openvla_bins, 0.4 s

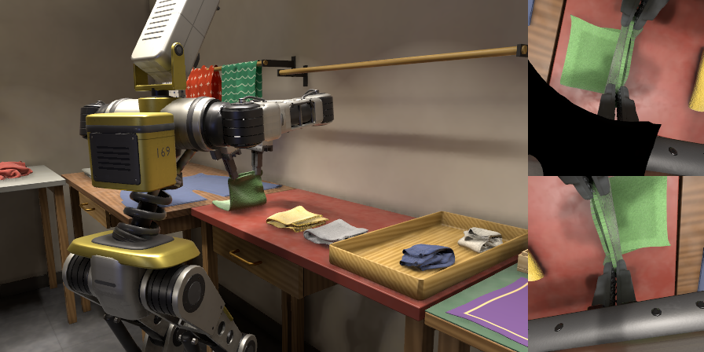R -25 -17 1442, -2 98 20, -62 -17 77, 4. L -100 -4 1384, 28 87 42, 62 17 -76, 5. Base. Camera 1130, -2 -98 -18

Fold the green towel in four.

127 127 129 128 128 127 5 127 127 129 128 128 128 0 128 128 128
